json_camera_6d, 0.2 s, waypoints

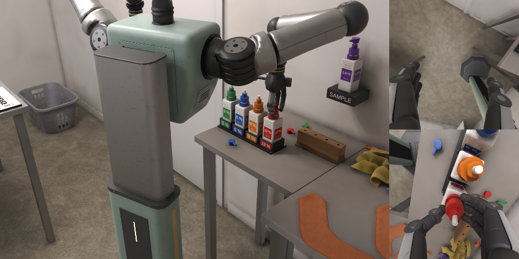R 301 -79 1569, 3 87 48, 43 -45 78, 31, tips 0 -24 145, 23 20 146, 0 25 147, -23 19 146. L -242 -351 1815, 3 88 48, 85 23 -47, 126, tips 0 76 145, 23 -74 147, 0 -74 147, -23 -74 147. Base. Camera 1720, -3 -87 -48
{"right": {"position": [0.301, -0.079, 1.569], "rotation": [-0.900, -0.186, 0.393, 0.434, -0.449, 0.781], "gripper": 0.031, "thumb": [0.000, -0.024, 0.145], "index": [0.023, 0.020, 0.146], "middle": [0.000, 0.025, 0.147], "ring": [-0.023, 0.019, 0.146]}, "left": {"position": [-0.242, -0.351, 1.815], "rotation": [0.525, -0.424, 0.738, 0.850, 0.229, -0.474], "gripper": 0.126, "thumb": [0.000, 0.076, 0.145], "index": [0.023, -0.074, 0.147], "middle": [0.000, -0.074, 0.147], "ring": [-0.023, -0.074, 0.147]}, "base": [0.000, 0.000, 0.000]}

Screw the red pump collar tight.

{"right": {"position": [0.301, -0.079, 1.569], "rotation": [-0.866, -0.218, 0.450, 0.499, -0.433, 0.751], "gripper": 0.030, "thumb": [0.000, -0.024, 0.145], "index": [0.023, 0.019, 0.146], "middle": [0.000, 0.025, 0.147], "ring": [-0.023, 0.019, 0.146]}, "left": {"position": [-0.242, -0.351, 1.814], "rotation": [0.525, -0.425, 0.737, 0.851, 0.230, -0.473], "gripper": 0.126, "thumb": [0.000, 0.076, 0.145], "index": [0.023, -0.074, 0.147], "middle": [0.000, -0.074, 0.147], "ring": [-0.023, -0.074, 0.147]}, "base": [0.000, 0.000, 0.000]}
